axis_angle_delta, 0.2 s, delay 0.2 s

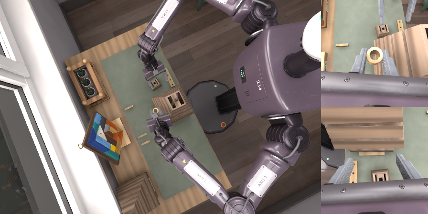R 472 -128 189, -22 54 -82, 93 37 -1, 85. L 516 38 282, 10 -66 -74, -99 -15 0, 29. Base. Camera 503 125 1191, -2 -11 -99, -99 16 0

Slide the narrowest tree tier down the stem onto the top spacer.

right position: 2.2 -3.2 -8.1; rotation: -0.01 -0.25 0.97 2.3
left position: -3.8 -1.1 9.3; rotation: -0.05 -0.01 -1.00 6.8; gripper: 0.1
base: 0.0 0.0 0.0
